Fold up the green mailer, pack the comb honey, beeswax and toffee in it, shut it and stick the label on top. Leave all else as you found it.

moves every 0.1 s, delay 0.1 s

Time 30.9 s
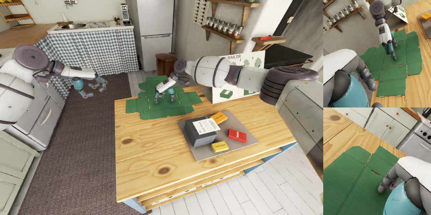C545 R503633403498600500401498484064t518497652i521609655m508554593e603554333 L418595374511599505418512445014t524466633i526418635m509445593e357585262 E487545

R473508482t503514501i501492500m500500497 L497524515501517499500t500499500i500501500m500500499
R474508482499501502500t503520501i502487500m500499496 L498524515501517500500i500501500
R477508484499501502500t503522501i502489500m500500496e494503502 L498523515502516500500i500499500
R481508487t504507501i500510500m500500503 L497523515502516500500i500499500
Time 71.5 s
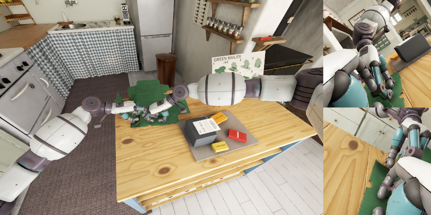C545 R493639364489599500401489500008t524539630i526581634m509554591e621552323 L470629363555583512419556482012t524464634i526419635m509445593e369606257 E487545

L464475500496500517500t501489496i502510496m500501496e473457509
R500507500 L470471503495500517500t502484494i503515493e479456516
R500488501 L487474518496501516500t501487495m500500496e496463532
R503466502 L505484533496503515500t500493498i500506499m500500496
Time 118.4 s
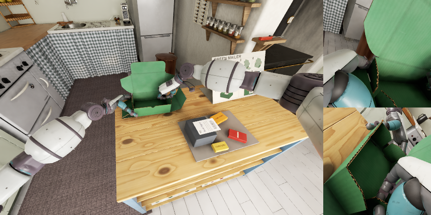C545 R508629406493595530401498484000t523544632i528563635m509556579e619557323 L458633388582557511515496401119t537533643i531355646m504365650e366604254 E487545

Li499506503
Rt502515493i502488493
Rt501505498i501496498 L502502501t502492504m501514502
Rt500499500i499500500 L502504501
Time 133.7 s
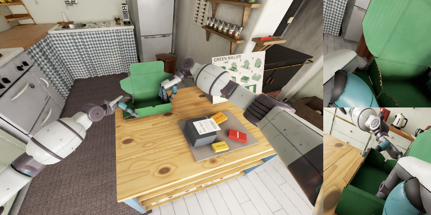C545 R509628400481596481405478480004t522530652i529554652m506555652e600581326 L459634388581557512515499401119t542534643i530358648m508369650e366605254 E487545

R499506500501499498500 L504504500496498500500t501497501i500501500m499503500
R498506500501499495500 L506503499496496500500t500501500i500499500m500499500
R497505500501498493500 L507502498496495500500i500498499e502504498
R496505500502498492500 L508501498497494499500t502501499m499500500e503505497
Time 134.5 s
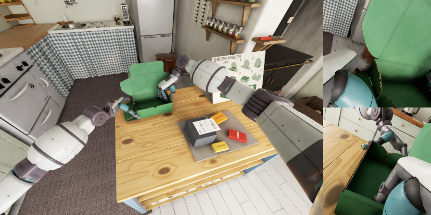C545 R508628400498599485403494476004t521527652i529550650m505553651e597576328 L459634385579557520525500403119t540539640i529355647m508363647e366608248 E487545

L455481480504499508500t485499496i501497492m498484491
L460469480502500509500t484499497i501493492m499488493
Rt501527493i499488493 L474460478500500510500t488499499i500498497m500495498
L488457475499500511500t495498502i500499500m500499500
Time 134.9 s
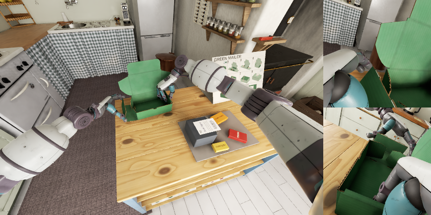C545 R508628400498599485403494476004t521528652i529551650m505553651e598576329 L443625378573564524526506404119t523539635i530349639m506347638e357601240 E487545

L502460476500503511500t499498503m500502502
Rm502493495 L509467480503508512500e487476502
L511476488505512512500t501499501m500503502e490478506
L511483495507514511500e493482508
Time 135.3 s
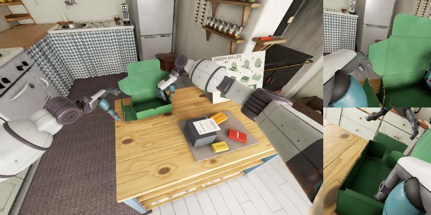C545 R508628400498599485403494476004t521528652i529552651m506554651e597576329 L443610369563575522518514403119t521537638i530350639m506348639e349592237 E487545

L510489499508514510500e495485508
L509491500509515509500
L508491501509515509500
L508492502509515508500
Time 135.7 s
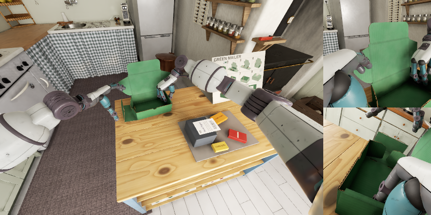C545 R508629400498599485403494476004t521528652i529552651m506554651e597576329 L448605368554582520492528404119t521536638i530350640m506350640e347584242 E487545

L508492502509515508500
L508492501509514509500
Ri499488494m501492495 L508492501509514509500
L508493501509515509500
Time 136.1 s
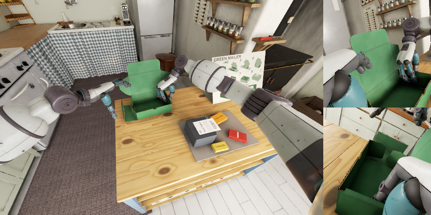C545 R508629400498599485403494476004t521529652i529552651m506554651e597576329 L451602368548585520468538413119t521536638i530350640m506350640e346579246 E487545

L508492502509515509500
L509492501508514508500
L509493501508514508500
L508493501509514509500
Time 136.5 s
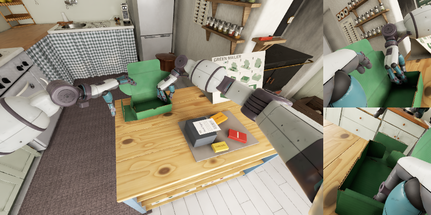C545 R508629400498599485403494476004t521528652i529552651m507554651e597576329 L454598369541588522446544428119t521536638i530350640m506350640e347576251 E487545

L508493501509515509500
L508493501509515509500
L508493501509514509500
L508493501509514509500
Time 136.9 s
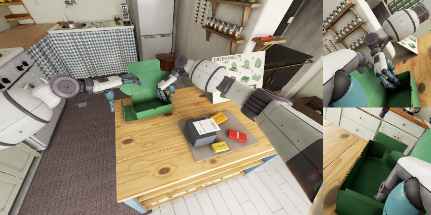C545 R508629400498599485403494476004t521528652i529552651m507554651e597576329 L457596369536590526429544446119t521536638i530350640m506350640e349575255 E487545

L508493501508514509500
Rm501491494 L507493501508514509500
L504496501505509506500
hold
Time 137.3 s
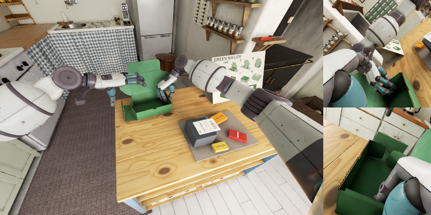C545 R508629400498599485403494476004t521528652i529552651m506554650e597576329 L460593369530590531414539468119t521536638i530350640m506350640e352575261 E487545

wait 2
L500500500
hold
L501499500
L501499500
hold
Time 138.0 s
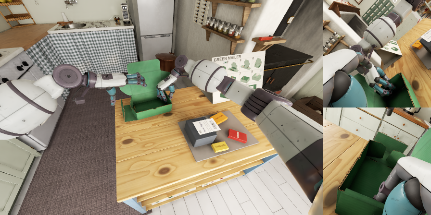C545 R508629400498599485403494476004t521528652i529552651m506554650e597576329 L460592369530590531414539468119t521536638i530350640m506350640e352575261 E487545

hold
R499503500500500498500i499489494
R498503499501500496500
R497504499501500496500
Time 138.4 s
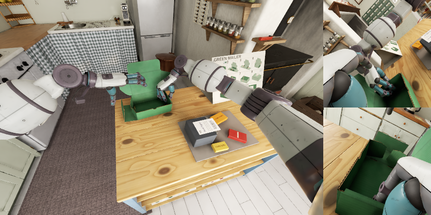C545 R507629400501599486403497476004t521528652i529552651m506554650e596576329 L460592369530590531414539468119t521536638i530350640m506350640e352575261 E487545

R497503499501500496500i499490495m501491494
hold
R499503500
hold
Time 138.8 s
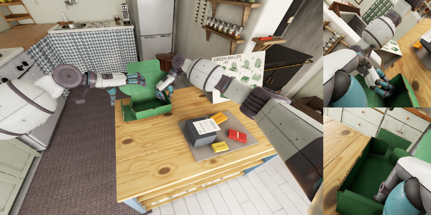C545 R507629400504599486403501476003t521528652i529551651m507553650e596575330 L460592369530590531414539468119t521536638i530350640m506350640e352575261 E487545

hold
Lt505496505i501506505m499506506
Lt506484511i501513507m499511506
Lt506483511i502516507m498512506
Lt499481509i503510506m497507506
Lt494484505i504517505m499517503
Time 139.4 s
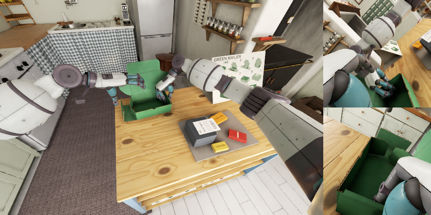C545 R507629400504599486403501476003t521528652i529551651m507553650e596575330 L460592369530590531414539468119t527519650i532365648m504361648e352575261 E487545

Lt494488503i505518504m501517502
Li505518504m503517502
Li502518502m502517500
Ri499491495m501490493 Li499517501m501517499
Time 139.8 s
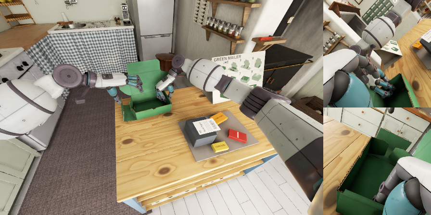C545 R507629400504599486403501476003t521528652i529551651m507553650e596575330 L460592369530590531414539468102t521507653i538387653m506383651e352575261 E487545

Li498517500m500517499
Li498517499m500516497
Ri499492496m501491494 Li498517498m500516497
L503502502i498516497m501515496e500498503
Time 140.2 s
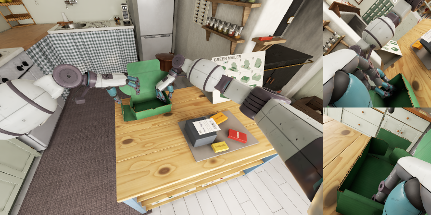C545 R507629400504599486403501475003t521528652i530552651m506553650e596575330 L460592369530590531414539468082t521507653i536407653m506402648e352575261 E487545

L520509509500504501500i498516496m501515495e511503518
R500503500500500500500i501489495 L538518516499508502500i498516495m500514494e525510534
R501503501 L548523521499510503500i498515494m500514493e535513542
L549523521499510503500i498515493m500513492e537511542
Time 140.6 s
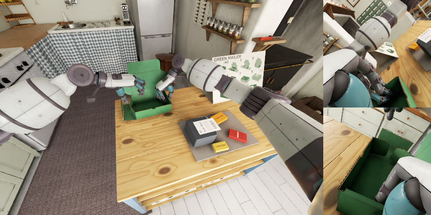C545 R507629400505599487403501475003t521529652i528552651m507553650e596575330 L471597373530591528411538474062t521507653i533428647m507421642e357576268 E487545

L548522520499509503500i498514492m500513492
Ri499491496 L547524519500508503500i498513492m500512491
L545527518500506502500i498513491m501511491
L544531516i498512490m501510490e535513524
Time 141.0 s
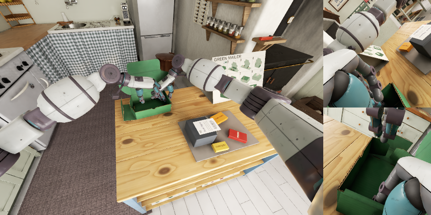C545 R507629400505599487403501475003t521529652i530551651m507553650e596575330 L493608382530593522407534486043t521507653i530447636m507439630e378583287 E487545

Ri498493497 L543533515i498511490m501509490e533513519
L539532513i499510489m501509489e531513516
L524521509i499507491m500508489
L508508503i499504493m500507489
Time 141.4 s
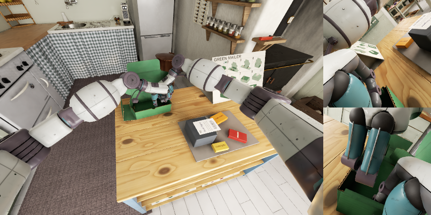C545 R507629400504599487403501475003t521529652i530553651m507554650e596575330 L509621386530593522407533487031t521507653i528461623m508451616e391587294 E487545

Rt501526493i499491495m501490493 Li500502494m499506489
L499500500i500501495m500505489
R500503500500500500500 Li501499496m500503490
Li500500495m500504488
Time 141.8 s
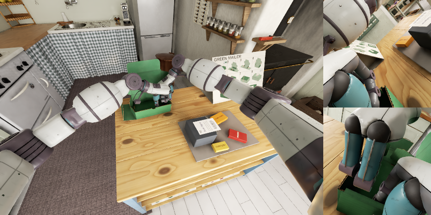C545 R507629400505599487403501475003t521529652i528553651m507554650e596575330 L509621387530593523407533486027t521507653i528462616m508458602e391588294 E487545

L500500500i500501495m500502490
Li499501494m500501491
Li500500495m500498494
Li500500495m500498495
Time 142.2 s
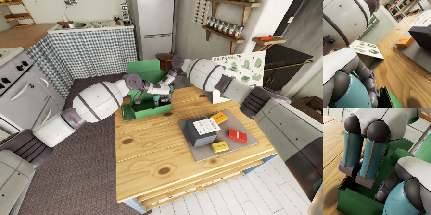C545 R507629400505599487403501475003t521529652i528553651m507554650e596575330 L509621386530593523407533486026t521507653i528463608m508459590e391588294 E487545

Li500499495m500497496
Li500499495m500497496
Li500499496m500497497
Li500499496m500497497
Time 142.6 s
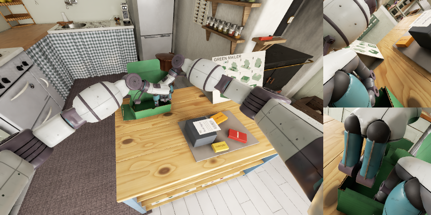C545 R507629400505599487403501475003t521529652i528553651m507554650e596575330 L509621386530593523407533486029t521507653i528462602m508455584e391588294 E487545

Li500499496m500497497
Li500499496m500496497
Li500498496
L500501501i501498496m500498499
L504507502i501498496
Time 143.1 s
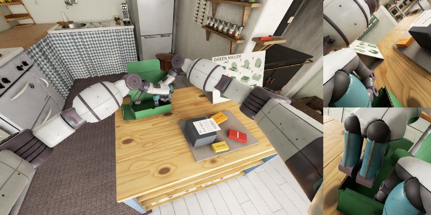C545 R507629400505599487403501475003t521529652i528553651m507554650e596575330 L509621386530593523407533486032t521507653i528460596m507450581e391588294 E487545

L509515503i501498496
L509520504i500498496
L506520503i500498496
L503516502i500498496
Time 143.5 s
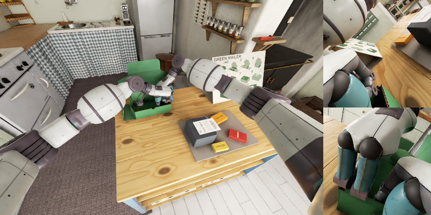C545 R507629400505599487403501475003t521529652i528553651m507554650e596575330 L511626388530593523407533486033t521507653i529457592m507450581e394590294 E487545

L501512502i500498496
L500516502i500497497
L499519502i500497498
L499522502i501496498
